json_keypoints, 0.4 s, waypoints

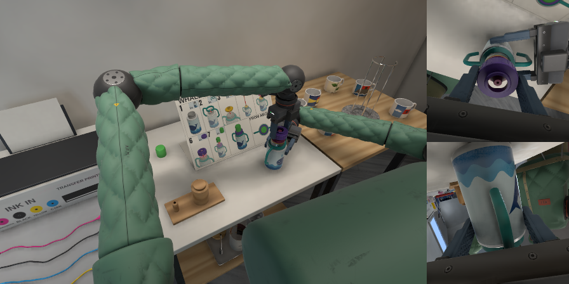R 684 -142 91, -78 60 -17, -61 -80 0, 71. L 680 -139 175, 0 0 -100, 50 -87 0, 58. Base. Camera 21 143 744, 74 -4 -67, -9 -100 -3
{"right": {"points": [778.0, -213.5, 111.2, 711.5, -105.6, 90.7, 656.2, -178.4, 90.8]}, "left": {"points": [680.4, -139.2, 294.7, 699.9, -172.8, 174.7, 661.1, -105.5, 174.7]}, "base": [0.0, 0.0, 0.000]}

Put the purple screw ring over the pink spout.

{"right": {"points": [777.6, -213.7, 111.9, 709.4, -108.0, 91.3, 657.7, -176.0, 91.3]}, "left": {"points": [679.3, -139.6, 268.8, 696.1, -168.9, 148.8, 662.3, -110.1, 148.9]}, "base": [0.0, 0.3, 0.000]}
